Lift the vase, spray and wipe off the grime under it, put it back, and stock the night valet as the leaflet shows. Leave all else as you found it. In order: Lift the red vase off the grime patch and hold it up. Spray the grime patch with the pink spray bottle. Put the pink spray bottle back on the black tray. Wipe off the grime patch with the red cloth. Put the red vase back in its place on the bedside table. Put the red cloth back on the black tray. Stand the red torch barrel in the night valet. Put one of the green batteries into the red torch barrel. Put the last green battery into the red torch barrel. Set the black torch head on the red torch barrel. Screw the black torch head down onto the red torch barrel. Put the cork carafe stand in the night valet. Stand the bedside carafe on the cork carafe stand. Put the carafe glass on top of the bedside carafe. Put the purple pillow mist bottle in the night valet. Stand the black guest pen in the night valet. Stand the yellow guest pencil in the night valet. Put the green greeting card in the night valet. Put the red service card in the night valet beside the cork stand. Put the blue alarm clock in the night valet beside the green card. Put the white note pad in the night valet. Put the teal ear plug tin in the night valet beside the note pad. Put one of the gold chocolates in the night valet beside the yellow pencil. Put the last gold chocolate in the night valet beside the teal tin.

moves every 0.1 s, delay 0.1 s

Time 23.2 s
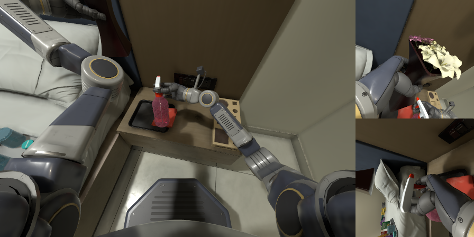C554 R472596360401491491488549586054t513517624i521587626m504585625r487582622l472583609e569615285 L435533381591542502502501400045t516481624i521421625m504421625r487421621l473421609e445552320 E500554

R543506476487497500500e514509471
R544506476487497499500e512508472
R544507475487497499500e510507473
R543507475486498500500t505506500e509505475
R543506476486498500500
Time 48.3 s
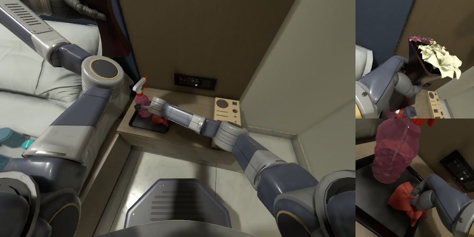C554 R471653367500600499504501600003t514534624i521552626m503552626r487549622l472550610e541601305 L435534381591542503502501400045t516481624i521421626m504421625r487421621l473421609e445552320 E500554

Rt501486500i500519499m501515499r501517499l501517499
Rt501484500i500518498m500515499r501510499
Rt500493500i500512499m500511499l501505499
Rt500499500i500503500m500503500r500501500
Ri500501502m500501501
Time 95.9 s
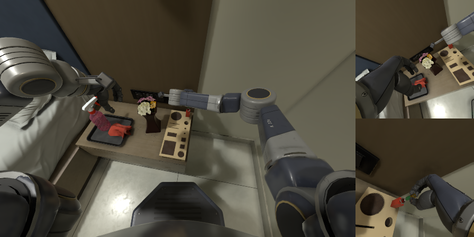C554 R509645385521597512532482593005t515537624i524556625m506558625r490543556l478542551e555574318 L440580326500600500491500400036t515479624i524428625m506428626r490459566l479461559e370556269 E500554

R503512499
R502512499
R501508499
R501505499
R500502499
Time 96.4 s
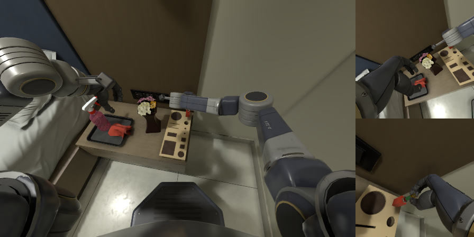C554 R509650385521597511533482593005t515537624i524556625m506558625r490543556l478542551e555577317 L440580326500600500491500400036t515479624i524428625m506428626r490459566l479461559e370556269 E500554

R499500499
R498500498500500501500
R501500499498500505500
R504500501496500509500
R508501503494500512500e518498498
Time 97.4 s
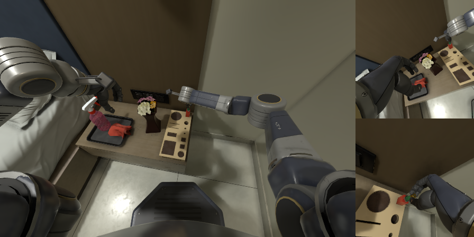C554 R511652386501600503535497594005t515537624i524556625m506558625r490543556l478542551e563577315 L440580326500600500491500400036t515479624i524428625m506428626r490459566l479461559e370556269 E500554

R500506499
R501512499
R501510500
R500505500t501510497i499495499m500495498
Rt500503499i499498499m500498499
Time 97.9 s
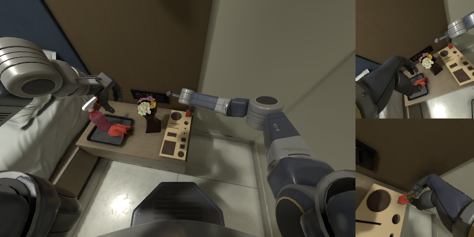C554 R511655386501600503535497594005t515537624i524556625m506558625r490543556l478542551e562579315 L440580326500600500491500400036t515479624i524428625m506428626r490459566l479461559e370556269 E500554

Rt500499500i500501500m500501500
Rt500498500i500502500m500502500
Rt500497500i500503500m500503500
Rt500496500i500504500m500504500
Rt500494500i500507500m500506500r500500503l501498503
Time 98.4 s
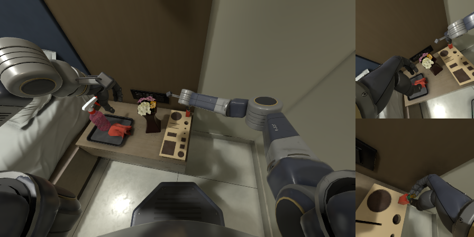C554 R511656386501600503535497594010t515534624i524559625m506560625r490543556l478542551e562580315 L440580326500600500491500400036t515479624i524428625m506428626r490459566l479461559e370556269 E500554

Rm500504500r500499503l500499503
Rr500498507l501498505
Rr500499504l500499503
R501496499i499500500
R503478495r500500502l501499503
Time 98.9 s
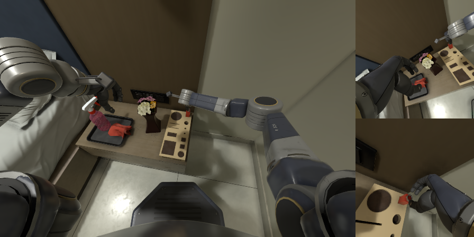C554 R511656386501600503535497594022t515529624i524566625m506565625r490541562l478540556e562580315 L440580326500600500491500400036t515479624i524428625m506428626r490459566l479461559e370556269 E500554

R506459490500499500500l501499503e520480501
R512456481500498500500r500500502e530477497
R518461472499497500500r500500502l500500502e536479492
R520463467499497500500r500500502e537482488
R520463466499497500500e535482486
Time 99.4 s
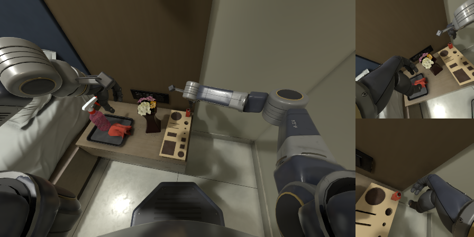C554 R516638378501600503532497595022t515528624i523565625m506565625r490541564l479539559e575570313 L440580326500600500491500400036t515479624i524428625m506428626r490459566l479461559e370556269 E500554

R520464467499497500500e534481484
R520464467499496500500e532482482
R520464467499496500500e529479481
R520464467499497500500
R520463467499497501500
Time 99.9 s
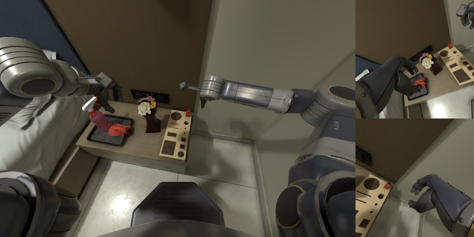C554 R527617360501600503526497597022t515528624i523565625m506565625r490541566l479539560e593560304 L440580326500600500491500400036t515479624i524428625m506428626r490459566l479461559e370556269 E500554

R520463467498497501500
R520464467498497500500e523479473
R519464467499496500500
R519463467499496500500
R520463467499497500500
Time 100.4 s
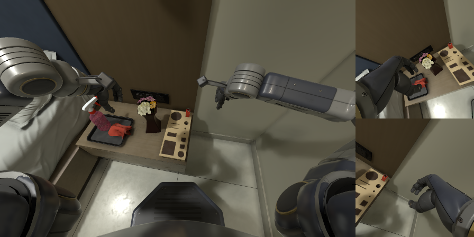C554 R538598342500600501520499598022t515528624i523565625m506565625r490541566l479539560e607550289 L440580326500600500491500400036t515479624i524428625m506428626r490459566l479461559e370556269 E500554

R520463467499497500500
R518466470499497500500e515490466
R511479481e508492478
R503492493499499501500
hold
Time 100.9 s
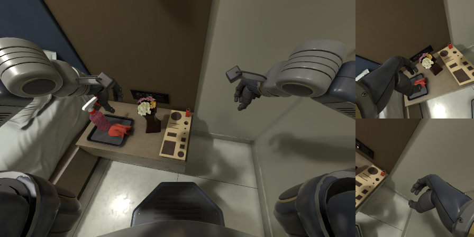C554 R547580326501600501515499599022t515528624i523565625m506565625r490541566l479539560e616544272 L440580326500600500491500400036t515479624i524428625m506428626r490459566l479461559e370556269 E500554

hold
hold
Re498510507
Re498521512
Re498523512
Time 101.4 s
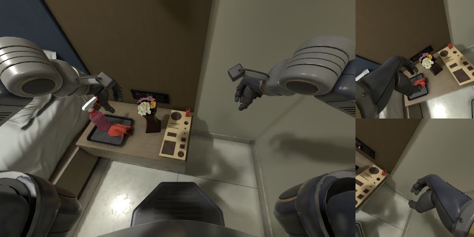C554 R547580326500600500514500599022t515528624i523565625m506565625r490541566l479539560e616546273 L440580326500600500491500400036t515479624i524428625m506428626r490459566l479461559e370556269 E500554

hold
hold
hold
B500502503
B501507510
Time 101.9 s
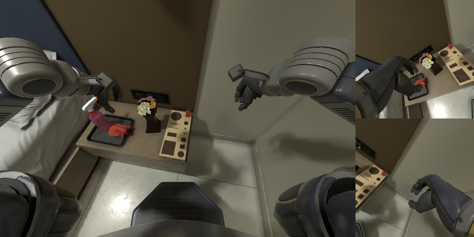C554 R547580326500600500514500599022t515528624i523565625m506565625r490541566l479539560e615552275 L440580326500600500491500400036t515479624i524428625m506428626r490459566l479461559e370556269 E500554

B503515519
R498499500 B504522529
B504528538
B505534546
B506540554
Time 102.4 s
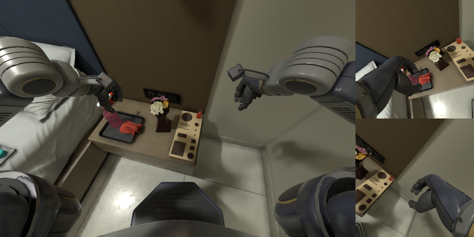C554 R547580326500600500514500599022t515528624i523565625m506565625r490541566l479539560e615552275 L440580326500600500491500400036t515479624i524428625m506428626r490459566l479461559e369556269 E500554

B506545561
B506549566
B506553571
B507556575
B507557577
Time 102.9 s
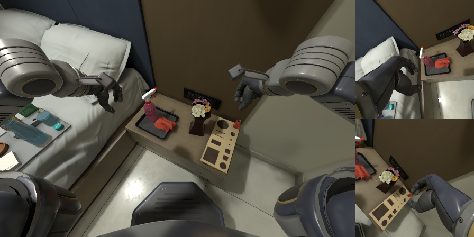C554 R547580326500600500514500599022t515528624i523565625m506565625r490541566l479539560e615552275 L440580326500600500491500400036t515479624i524428625m506428626r490459566l479461559e369556269 E500554

B507558578
B506558578
B506557577
B506555575
B507552571
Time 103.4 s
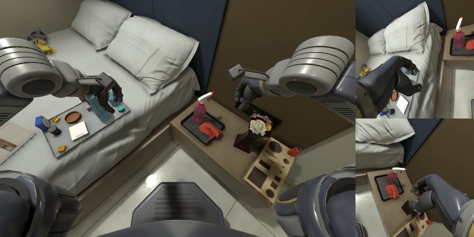C554 R547580326500600500514500599022t515528624i523565625m506565625r490541566l479539560e615552275 L440580326500600500491500400036t515479624i524428625m506428626r490459566l479461559e370556269 E500554

B506549566
B506545560
B505540554
B505534547
B504528538
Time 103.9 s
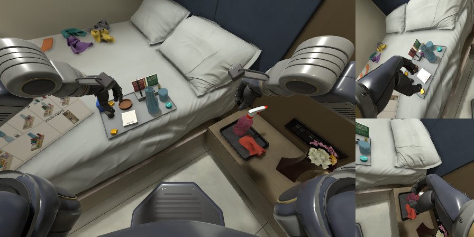C554 R547580326500600500514500599022t515528624i523565625m506565625r490541566l479539560e616552275 L440581326501600500491500400036t515479624i524428625m506428626r490459566l479461559e370556269 E500554

B504521529
B503514520
B501508511
hold
hold
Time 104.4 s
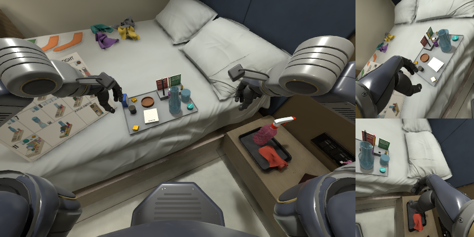C554 R547580326500600500514500599022t515528624i523565625m506565625r490541566l479539560e615552275 L440581326501600500491500400036t515479624i524428625m506428626r490459566l479461559e370556269 E500554

hold
hold
hold
hold
hold
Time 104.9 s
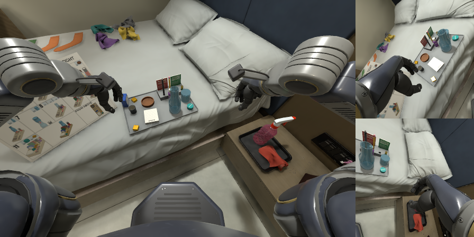C554 R547580326500600500514500599022t515528624i523565625m506565625r490541566l479539560e615552276 L440580326500600500491500400036t515479624i524428625m506428626r490459566l479461559e370556269 E500554

hold
Lt500503501i499495501m500504498
Lt500513502i497484502m499517486
Lt500525500i494474500m499527469
Lt500529498i493473497m500524460
Lt501522497i494482496m501511468
Lm501502480
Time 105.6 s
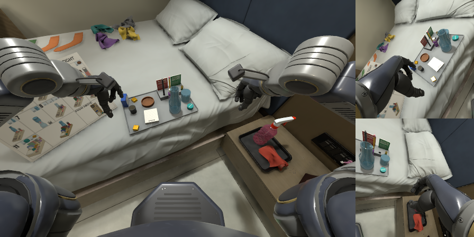C554 R547580326500600500514500599022t515528624i523565625m506565625r490541566l479539560e615552276 L440580326500600500491500400057t514501625i518403626m505454596r490459566l479461559e370556269 E500554

Li499497499m501500490
Lm500500495
hold
R500500500t500498500i500502500m500502500 Lt500499500i500504501
R492506512500502500500 Lt500490501i500517502
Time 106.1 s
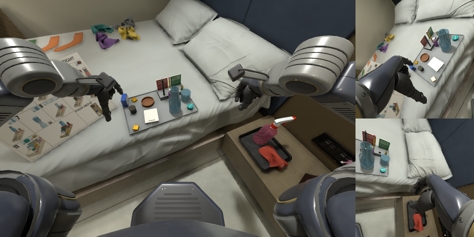C554 R547580326500600500514500599022t515528624i523565625m506565625r490541566l479539560e615552276 L440580326500600500491500400072t515512623i515394624m506457575r490459566l479461559e370556269 E500554

R481514529500504500500 Lt500487501i500518501
R474519539500505500500 Lt500485501i500514501
R473521541501505500500 Lt500487500i500512500
R474520540501505500500e471500536 Lt500487500i500506500
R474520540501505500500e470500533 Lt500494500i500505500
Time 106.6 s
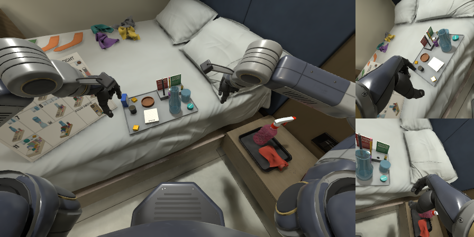C554 R536589344500600499522501598026t514527624i523567625m506567625r490541566l479539560e605552292 L440581326500600500491500400042t515494624i515417626m506457575r490459566l479461559e370556269 E500554

R474520540501505500500 Lt500495500i500502500
R474520541501505500500 Lt500498500i500503500m500500499
R474520541501505500500 Lt500501500i500501500
R474520540501506500500e463508524 Lt500498500i500503500
R474520540501506501500e461506521 Lt500490499i500510499m500500498r500500498l500500499
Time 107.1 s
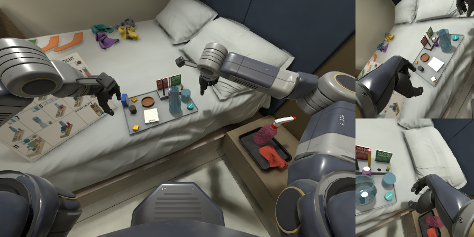C554 R521601367500600499531501595026t514526624i523567625m506567625r490541566l479539560e587555308 L440581326500600500491500400035t515488624i515421625m506457574r490459566l479461559e370556269 E500554

R474520541501505501500 Lt500499500i500501500m500500501r500501500l500501500
R474520541501505500500 Lt499500500i500497500m500500501
R474520540501505500500 Lt500504500r500500501l500500501
R475520539501505500500 Lt500501500
R476519538501505500500
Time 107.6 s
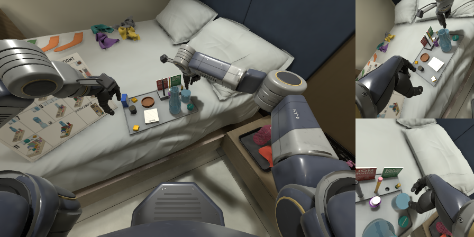C554 R507613389500600499540501591026t514526624i523567625m506567625r490541566l479539560e563560318 L440581326500600500491500400032t515486624i515421625m506457574r490460566l478461560e370557269 E500554

R481514530501504501500
R491507515
R498502505
hold
hold
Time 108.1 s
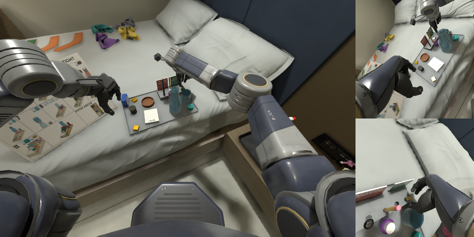C554 R500618400500600500545500589026t514526624i523567625m506567625r490541566l479539560e545563320 L440581326500600500491500400032t515486624i515421625m506457574r490460566l478461560e370557269 E500554

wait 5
R502499499 L502499499
hold
hold
L501500499
hold
R501501499
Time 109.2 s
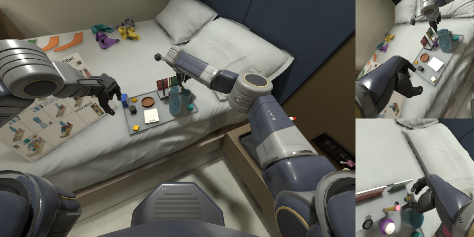C554 R500618400500600500545500589026t514526624i523567625m506567625r490541566l479539560e545563320 L441581326500600500491500400032t515486624i515421625m506457574r490460566l478461560e370557269 E500554

R501507499
R501513498e497504501
R500515498
R500512499501500500500
R501508499
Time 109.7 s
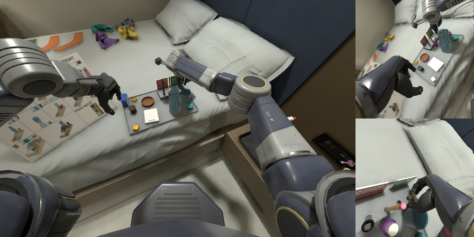C554 R500623400500600500545500589026t514526624i523567625m506567625r490541566l479539560e545564320 L441581326500600500491500400032t515486624i515421625m506457574r490460566l478461560e370556269 E500554

R501504499
hold
R500500500
Rt501504500i500497500m500496500
Rt501505500m500495500
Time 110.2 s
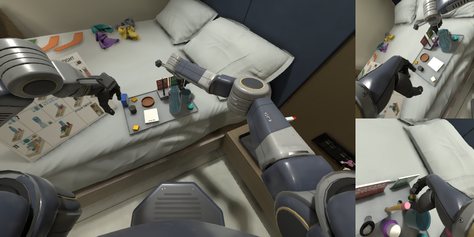C554 R500625400500600500545500589026t514527624i523567625m506567625r490541566l479539560e544566320 L441581326500600500491500400032t515486624i515421625m506457574r490460566l478461560e370556269 E500554

Ri500496500m500495500
Rt500504500i500496500m500495500
Rt500503500m500495500
Rt500504500i500496500m500495500
Rt500504500i500496500m500495500
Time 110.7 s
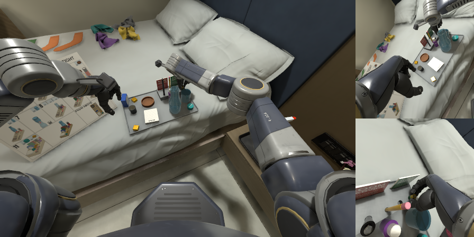C554 R500625400500600500545500589012t515533624i523562625m506559625r490541566l479539560e544566320 L441581326500600500491500400032t515486624i515421625m506457574r490460566l478461560e370556269 E500554

Rt500502500i500496500m500497500
Rt500499500i500496501m500500499
Ri500496500
Ri500495500
Rt500502499
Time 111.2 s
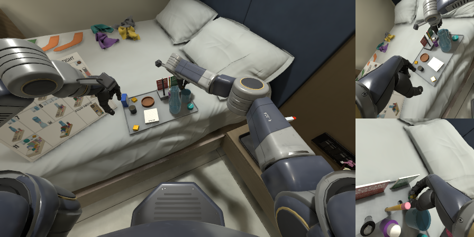C554 R500625400500600500545500589009t515532625i524556626m506558625r490541566l479539560e544566320 L441581326500600500491500400032t515486624i515421625m506457574r490460566l478461560e370556269 E500554

Rt500508498i500498499m500498499l500500499
Rt501509498i499498499m500497500r500500497l501500497
Rt501509498m500497499
Rt501508498i499496499m499495499r500500497
Rt501509498i499495498m499494498r500500497l501500497
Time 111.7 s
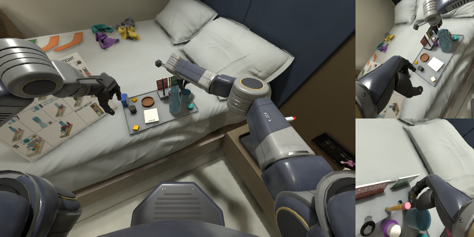C554 R500625400500600500545500589006t515535624i524556626m507558625r490541563l479539557e544566320 L441581326500600500491500400032t515486624i515421625m506457574r490460566l478461560e370556269 E500554

hold
Rt501509497r500500497
R501497499r500500497l500500498 L500502501
R501488499 L497514514502500500500
R501477498 L495527528504499500500
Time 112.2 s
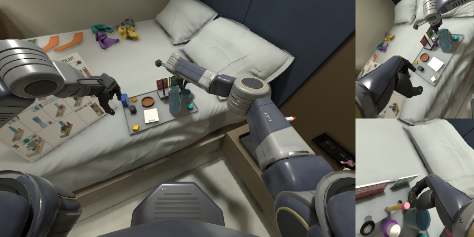C554 R500624400500600500545500589005t516535624i524554625m506557625r490540559l479539554e544566320 L440582327500600501491501400032t515486624i515421625m506457574r490460566l478461560e370557269 E500554

R502464496t500509497m500495497r500501498l500501498 L494533534505499500500
R505456493e510478503 L493534534506499500500e504524500
R513463480500498500500e529481500 L493534534506499500500e504523500
R521474466500495500500r499501499l500501499e547488496 L493534534506499500500e506524502
R527481460499493500500e552493491 L494535535506499500500e507525503
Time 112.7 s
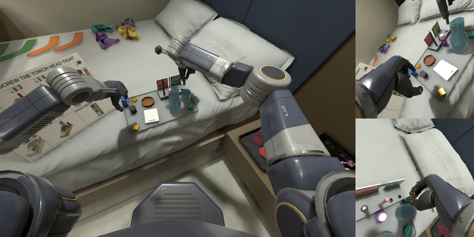C554 R504606394500600501543499591005t516535624i524554625m506557625r491541557l479540552e553557320 L436601346501600509493509401032t515486624i515421625m506457574r490460566l478461560e372569269 E500554

R528484458499493500500t500511497i499495498m500494497r499501499e549494488 L494535534506499500500e508524504
R527485457499493500500t500512496m500493497r500501499l500501500e546495485 L494538528505499500500e510525503
R526484457499493500500t500513496i499494498e542495482 L496538521504499500500e509524500
R526484458499494500500e540496480 L498526511
R527485458499494500500e539496477 L499512503
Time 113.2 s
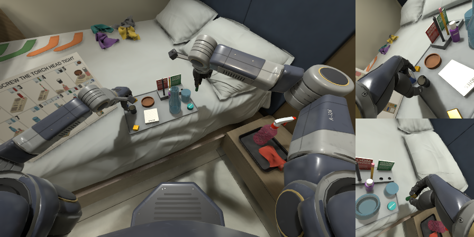C554 R518597371500600501530499595005t515536624i524554625m506557625r490543556l478541551e580553313 L433621361501599517494517402032t515486624i515421625m506457574r490460566l478461560e376582270 E500554

R527485458499493500500e536496475 L500503500
R527485458499493500500e535497472
R527485458499494500500e533498470
R526484458499494500500e532497467
R526484458499493500500e530500464
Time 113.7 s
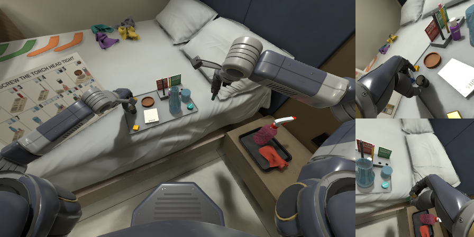C554 R533589348500600501519499598005t515536624i524554625m506557625r490543556l478542551e600551298 L433622362501598517494517402032t515486624i515421625m506457574r490460566l478461560e376584270 E500554

R526484458499493500500e530502460
R526484458500493500500
R524485461500494500500
R515491476
R505497492
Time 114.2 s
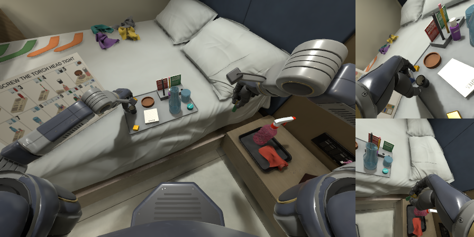C554 R547581326501600501507499600004t515536624i524554625m506557625r490543556l478542551e615553276 L433622362501598518494518402032t515486624i515421625m506457574r490460566l478461560e376584270 E500554

R500500500499499500500t500510497i498496499
Rt500508498i499497499m500494497
hold
hold
Rt500509497
